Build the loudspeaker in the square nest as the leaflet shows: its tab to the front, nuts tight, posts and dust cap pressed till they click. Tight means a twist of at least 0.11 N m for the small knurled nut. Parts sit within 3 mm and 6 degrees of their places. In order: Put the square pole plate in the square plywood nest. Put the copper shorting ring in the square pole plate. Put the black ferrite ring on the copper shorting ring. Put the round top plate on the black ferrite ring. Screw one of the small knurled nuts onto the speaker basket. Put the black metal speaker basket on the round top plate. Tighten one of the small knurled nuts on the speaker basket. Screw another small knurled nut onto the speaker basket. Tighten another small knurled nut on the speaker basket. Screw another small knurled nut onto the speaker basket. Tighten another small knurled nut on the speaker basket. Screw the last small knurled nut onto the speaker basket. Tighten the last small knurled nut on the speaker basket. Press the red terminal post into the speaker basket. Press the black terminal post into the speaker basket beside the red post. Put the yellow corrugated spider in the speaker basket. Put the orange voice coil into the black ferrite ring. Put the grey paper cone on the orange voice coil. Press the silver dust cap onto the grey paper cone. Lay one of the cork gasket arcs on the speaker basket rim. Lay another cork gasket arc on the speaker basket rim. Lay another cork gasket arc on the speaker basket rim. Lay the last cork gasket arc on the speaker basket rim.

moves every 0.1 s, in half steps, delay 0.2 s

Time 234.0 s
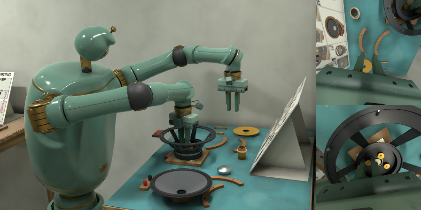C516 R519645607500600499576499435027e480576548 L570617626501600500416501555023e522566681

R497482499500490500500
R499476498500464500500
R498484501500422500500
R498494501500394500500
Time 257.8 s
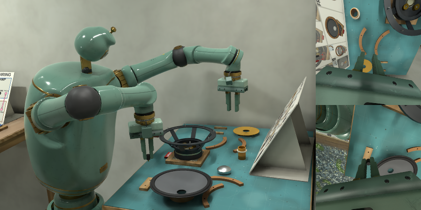C516 R484628556500600500599500515012e448560496 L570616626501600500416501555023e522566681

R514496615
R512498618
R510500619
R514498617
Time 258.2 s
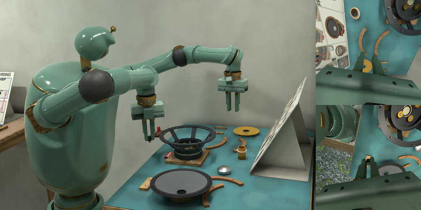C516 R486622575500600499599500515012e461556513 L570616626501600500416501555023e522566681

R513504616
R510512608
R508522584
R507526554
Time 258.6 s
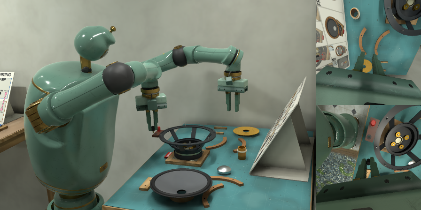C516 R489622599500600499599500515012e472556533 L570617626501600500416501555023e522566681

R504520526
hold
hold
R498502501
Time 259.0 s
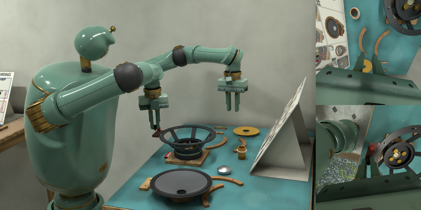C516 R491626609500600500599500515012e474559540 L570617626501600500416501555023e522566681

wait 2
R498510501
R498520501
R498522501
R500518500
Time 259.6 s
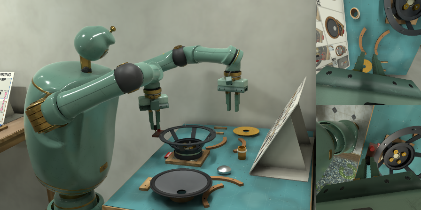C516 R490627609500600500599500515012e475560540 L570616626501600500416501555023e522566681

R499514498
R498514501
R498510501
hold
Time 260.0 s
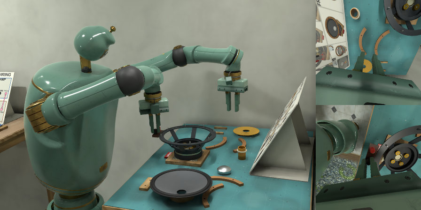C516 R490630609500600500599500515012e475561540 L570616626501600500416501555023e522566681

hold
R498504501
R498500501
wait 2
R498500501500500500514 L507514517500476500478
R498494501500500500512 L519530535500450500500
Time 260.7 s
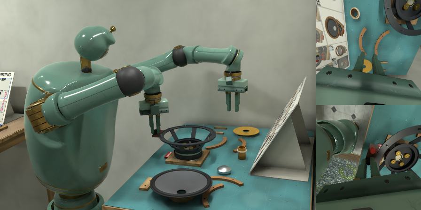C516 R490630609501600500599500515012e475561540 L570617626501600500416501555023e522566681

R501474497 L530544554500426500500
R504456484 L535552563500412500500
R511460447 L536554565500406500500
R520474412 L539554565500404500500
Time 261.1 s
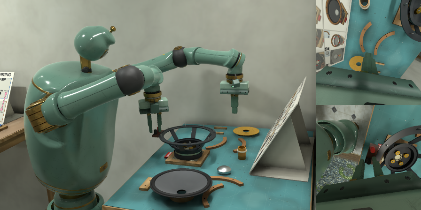C516 R491627609501600500599500515024e474558539 L575623634501600500402501518000e522569685

R525484392 L538554564500406500500
R525486390 L539556565502406499500
R526486391 L537554566502406499500
R524488400 L536550560499412498500e506534503
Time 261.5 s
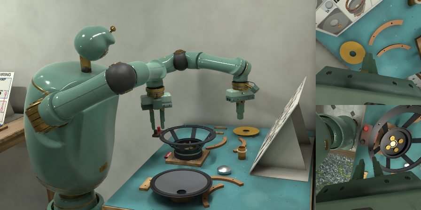C516 R495621590500600500599500515024e467556522 L583634648500600499413500450000e522574688

R520492416 L530542550499428498500e505538504
R514494441 L521530536500448500500
R507496468 L511516522502472499500
hold
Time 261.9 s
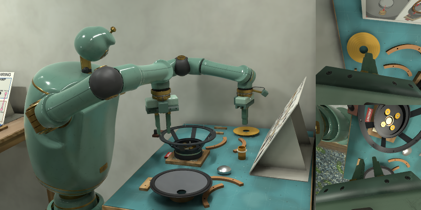C516 R499618571500600500599500515024e460556510 L590644660500600499455499411000e523581687

hold
L499500498500500500500
hold
hold
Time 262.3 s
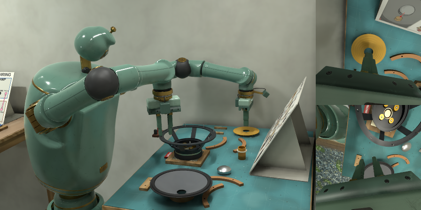C516 R500618569500600500599500515024e459556510 L591645662501600500462500407000e523581687

hold
L500516500
L500532500
L499538498499500498500
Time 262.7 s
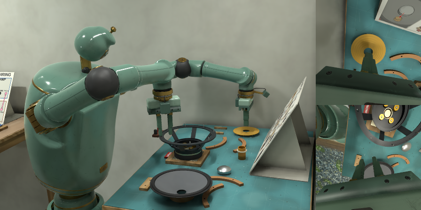C516 R500618569500600500599500515024e459555510 L591646661501600500462500407000e524581687

L499530498
L500520500
L500512500
hold
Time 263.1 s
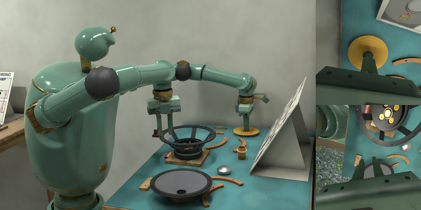C516 R500618569500600500599500515024e459555510 L591653661501600500462500407000e524584687

L498504501500500500514
L498502501500500500509
hold
hold
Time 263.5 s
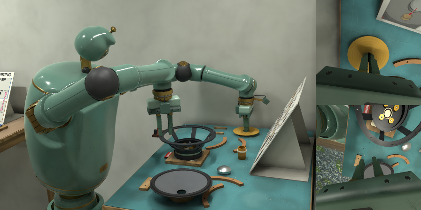C516 R500618569500600500599500515024e459555510 L591653661501600499462500407005e524585687

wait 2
L498476501
L498446501
L496416498
L490406492e493450504
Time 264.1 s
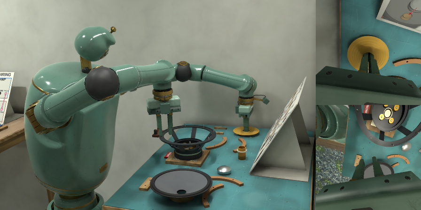C516 R500618569500600500599500515024e459555510 L591648661501600499462500407005e523582688

L463424469e486450520
L431456443e482458532
L415472432e479460531
L413476428
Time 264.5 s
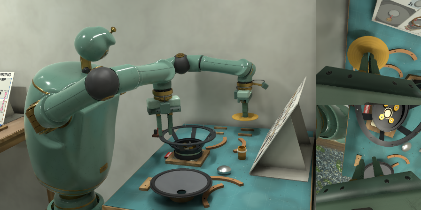C516 R500618569500600500599500515024e459555510 L584633655502600500462500407005e521573692

L414476425
L414476425
L413478428
L412480426
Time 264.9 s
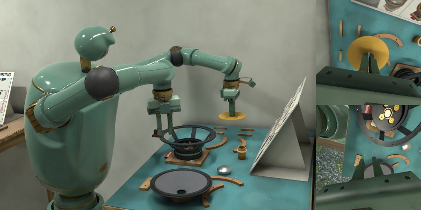C516 R500618568500600500599500515024e459555510 L569628642502600500462501407005e518566694

L412484426
L411488425
L411494425
L414498425e502470452
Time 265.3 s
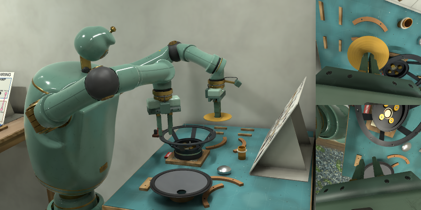C516 R500618569500600500599500515024e459555510 L551624626502600499462500407005e517560690

L413506424e501468446
L415514427
L429540440
L445566454
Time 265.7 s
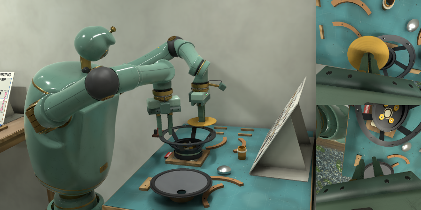C516 R500618568500600499599500515024e459555510 L533624611502600499462500407005e517553679

L460570468
L476552479
L487528489
hold
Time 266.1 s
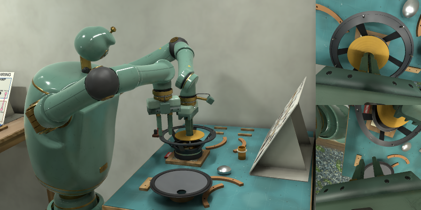C516 R500618568500600499599500515024e459555510 L523635602501600499462500407005e520557670

hold
hold
hold
hold
hold
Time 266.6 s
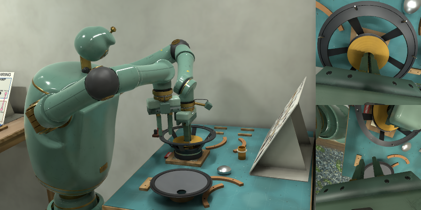C516 R500618568500600500599500515024e459555510 L522638601501600499462499407005e521558670

L498514501
L499524503
L499524503
L500516500
hold
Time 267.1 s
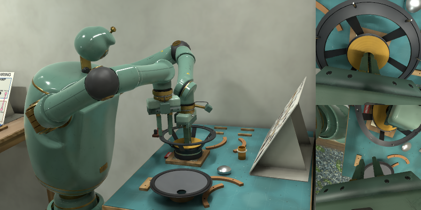C516 R500618568500600500599500515024e459555510 L522641601501600499462499407005e521560670

hold
L498504501
hold
L498504501500500500495
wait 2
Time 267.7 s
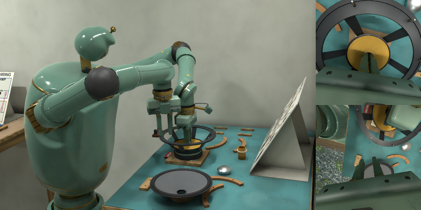C516 R500618568500600500599500515024e459555510 L522642601501600499462499407001e521560669

hold
L500498500
L504478500
L515456498500500500540
L538442494500500500540
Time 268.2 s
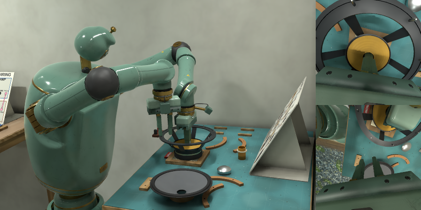C516 R500618568500600500599500515024e459555510 L522640601501600499462499407000e521559670

L561438489500500500538
L578442486
L586450484
L595472483
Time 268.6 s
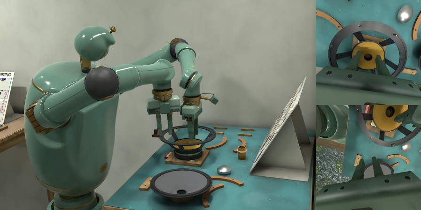C516 R500618569500600499599500515024e459555510 L534627599501600499462499407044e520556670

L599496483
L598524484
L593544484
L585558487
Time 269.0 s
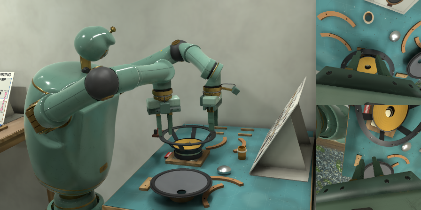C516 R500618569500600499599500515024e459555510 L551624596500600499462499407044e522561661

L575560488
L555552491
L540538493
L520522495
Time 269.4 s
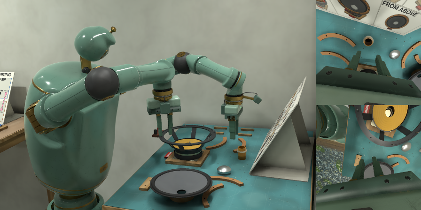C516 R500618568500600499599500515024e459555510 L568635593500600499462499407044e524574650

hold
L500502500
hold
hold
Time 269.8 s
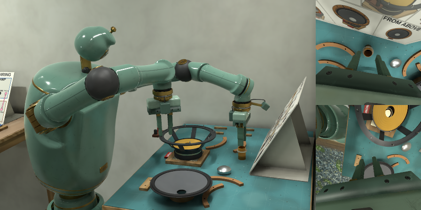C516 R500618569500600500599500515024e459555510 L572639593501600499462499407044e524576648

hold
hold
L500522500
L500540500
L500538500501502502500
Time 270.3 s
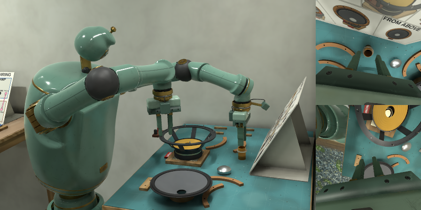C516 R500618568500600500599500515024e459555510 L572639593501600499462500407044e524577648

L498524501
hold
L498504501
hold
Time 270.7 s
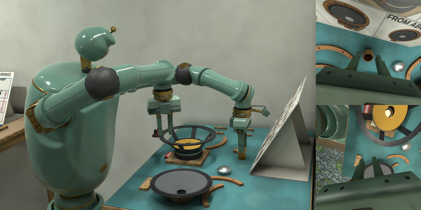C516 R500618568500600500599500515024e459555510 L572645593500600499462500408044e524580647

L500502500500500500479
hold
hold
hold
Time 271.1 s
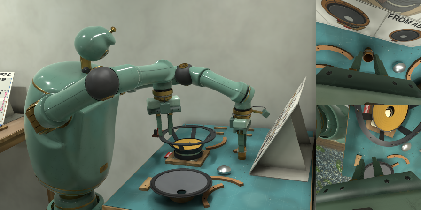C516 R500618568500600500599500515024e459555510 L572646593500600499462500408028e524580647

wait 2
L497476499e497480499
L497448499
L496420500e496466505
L488408503
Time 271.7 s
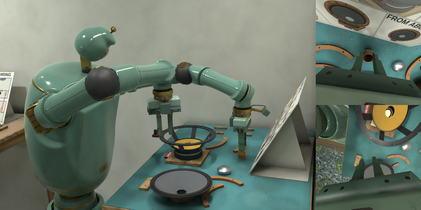C516 R500618568500600500599500515024e459555510 L572640592501600499462500408028e524577647

L466408506
L441418510
L419432516
L408446517
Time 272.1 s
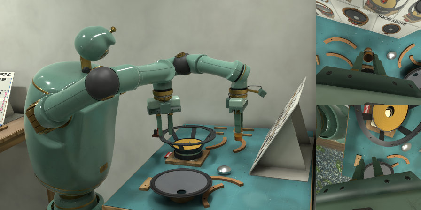C516 R500618568500600500599500515024e459555510 L564620594501600499462500408028e523566653

L399468518
L393490519
L396516520
L401536517
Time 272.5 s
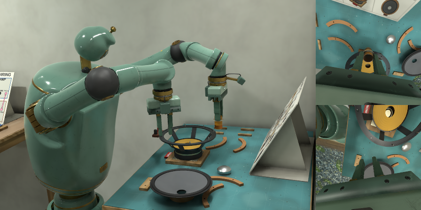C516 R500618568500600500599500515024e459555510 L543614598502600499462500408028e520557666

L411552515
L422560514e500504516
L437554512
L456538508
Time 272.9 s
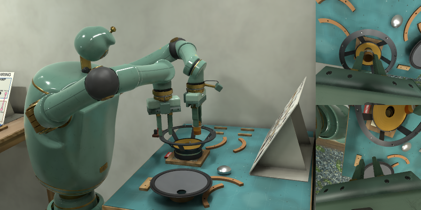C516 R500618569500600500599500515024e459556510 L527623600501600499462500408028e520556672

L477522504
hold
hold
hold
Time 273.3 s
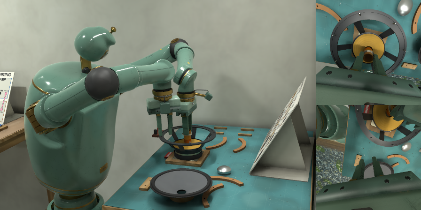C516 R500618569500600500599500515024e459556510 L522628601500600499462499408028e520557673

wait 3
L497510499
L499518498
L499522498
L500520500
L498522501
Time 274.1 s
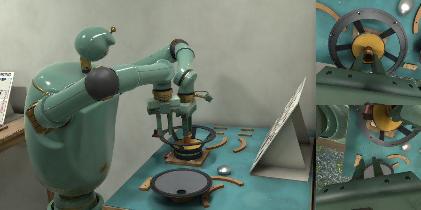C516 R500618568500600500599500515024e459556510 L522631601500600499462499408028e521559672

L498526501
L498524501
L498518501
L498510501
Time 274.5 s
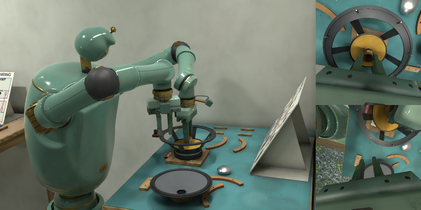C516 R500618569500600500599500515024e459556510 L522636601500600499462499408028e522561671

hold
hold
L500506500
L502504499
L501504502
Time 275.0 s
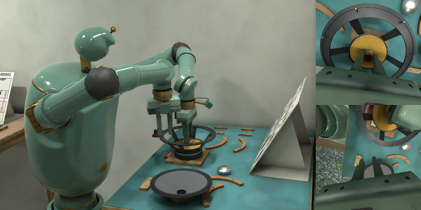C516 R500618569500600500599500515024e459556510 L522636601500600499462499408028e522561672

hold
L498504504
hold
L495504503
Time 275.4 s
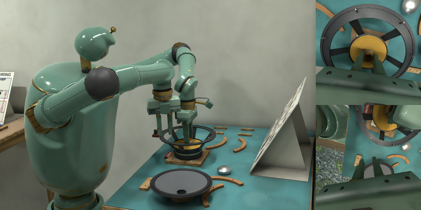C516 R500618568500600500599500515024e459556510 L522636601500600499462499408028e522561672

L494504501
L495504499
L496504498
L498504497
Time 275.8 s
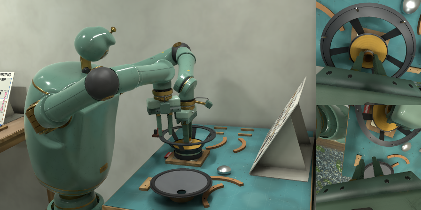C516 R500618569500600500599500515024e459556510 L522636601501600499462499408028e522561672

L501504497
L502504499
L503504501
L501504502
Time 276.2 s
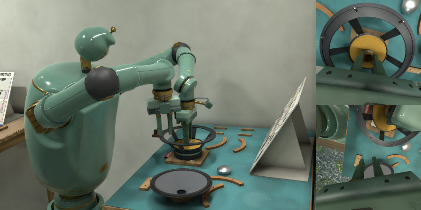C516 R500618569500600500599500515024e459556510 L522636601500600499461499408028e522561671

L499504503
L499506503
L499508503
hold
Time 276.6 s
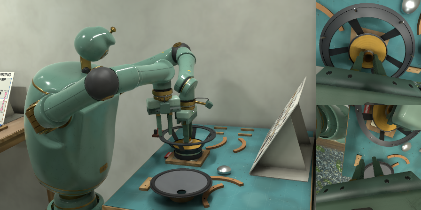C516 R500618568500600500599500515024e459556510 L522636601500600498462499408028e522561672

hold
L499498503
L498486501
L498474501
L498472501
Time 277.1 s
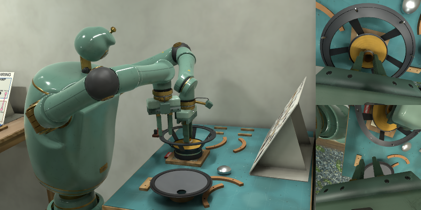C516 R500618569500600500599500515024e459556510 L522634601500600499462499408028e522561672

L498474501
L500476500
L500486500
hold
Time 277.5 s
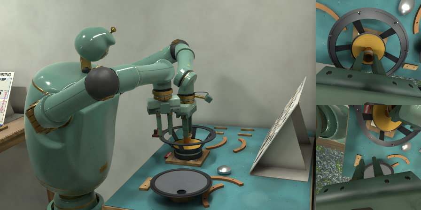C516 R500618569500600500599500515024e459556510 L522629601500600499462499408028e520557673

L497500499
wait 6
L501502502
hold
hold
